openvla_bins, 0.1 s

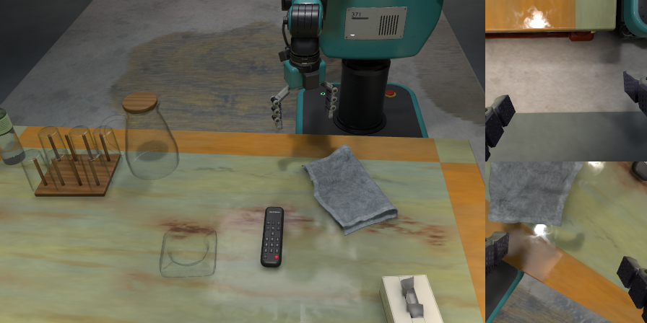R 147 -97 1157, 7 77 64, -96 23 -17, 116. L 708 -192 1052, -20 76 61, -7 -63 77, 116. Camera 845, -7 -77 -64

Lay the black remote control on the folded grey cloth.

125 134 126 126 131 130 176 128 128 128 128 128 128 255
